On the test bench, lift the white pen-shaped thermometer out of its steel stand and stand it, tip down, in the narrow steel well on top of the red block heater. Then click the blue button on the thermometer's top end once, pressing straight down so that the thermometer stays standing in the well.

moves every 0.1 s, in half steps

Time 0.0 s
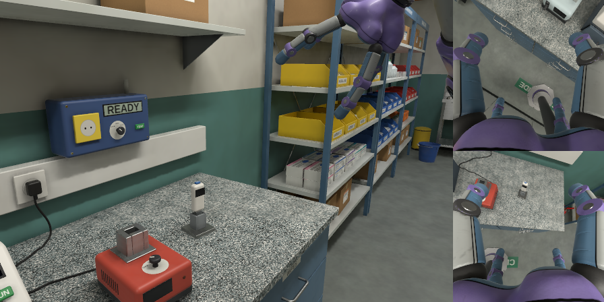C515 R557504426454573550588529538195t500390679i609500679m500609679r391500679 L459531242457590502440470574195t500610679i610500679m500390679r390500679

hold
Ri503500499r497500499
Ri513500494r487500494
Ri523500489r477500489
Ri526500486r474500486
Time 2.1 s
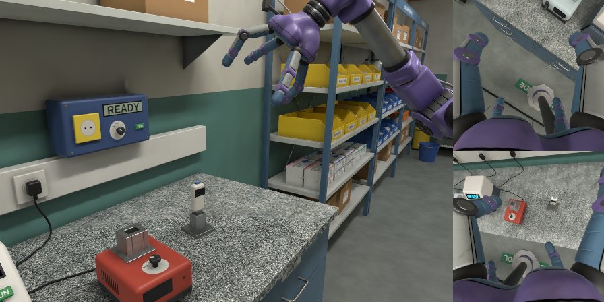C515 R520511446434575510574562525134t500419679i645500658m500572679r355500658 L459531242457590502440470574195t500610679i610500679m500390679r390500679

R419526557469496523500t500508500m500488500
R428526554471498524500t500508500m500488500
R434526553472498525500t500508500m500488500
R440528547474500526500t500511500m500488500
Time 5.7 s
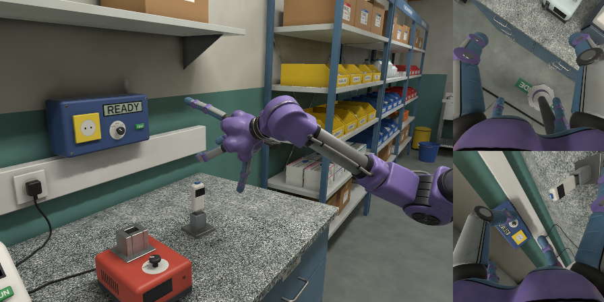C515 R495559476436545562443527422070t500455679i646500657m500544679r354500657 L459531242457590501440470574195t500610679i610500679m500390679r390500679

R497536508469514485500
R498536511469514485500
R497536512469514485500
R493536515469516485500
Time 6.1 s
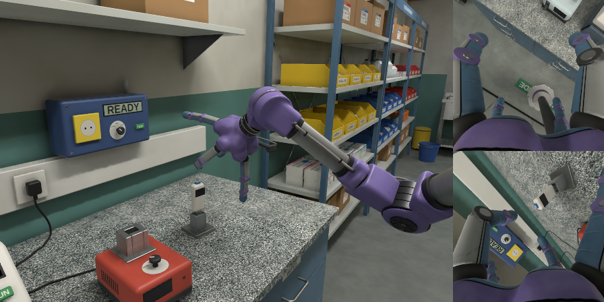C515 R495567478447565555437514423070t500455679i646500657m500544679r354500657 L459531242457590502440470574195t500610679i610500679m500390679r390500679

R493534515469516485500
R494534513469516485500
R494532513472516485500
R494528510474512486500
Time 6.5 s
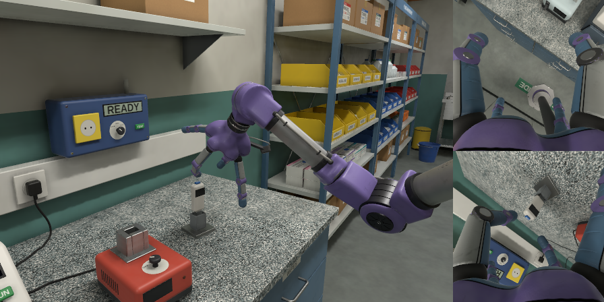C515 R494575481460581544430504429070t500455679i646500657m500544679r354500657 L459531242457590501440470574195t500610679i610500679m500390679r390500679

R496522507477510488500
R497516505484508492500
R496510502490506494500
hold
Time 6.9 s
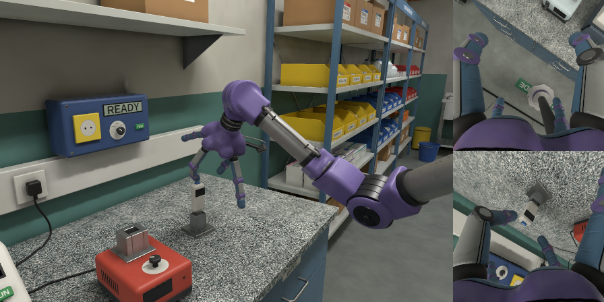C515 R493578481467587536427500432070t500455679i646500657m500544679r354500657 L459531242457590502440470574195t500610679i610500679m500390679r390500679

R500502500498502499500
R502500501
hold
hold
R496502502
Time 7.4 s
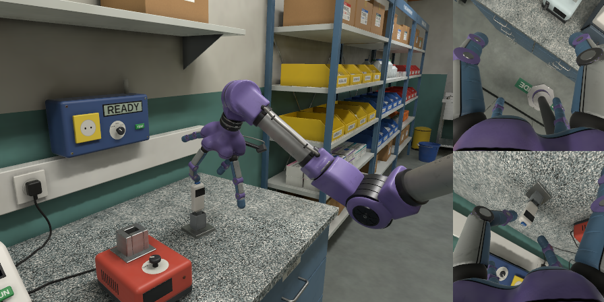C515 R493578481467588536426500433070t500455679i646500657m500544679r354500657 L459531242457590502440470574195t500610679i610500679m500390679r390500679

R491508506
R484518511500498500500
R476530516501496498500
R473542521
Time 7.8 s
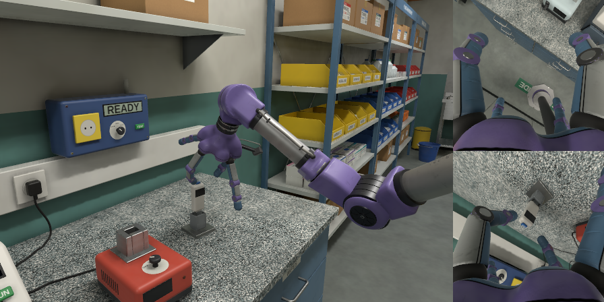C515 R490582484467588535427500431070t500455679i646500657m500544679r354500657 L459531242457590502440470574195t500610679i610500679m500390679r390500679

R473552523500498500500
R479552522
R483544515
R488532511
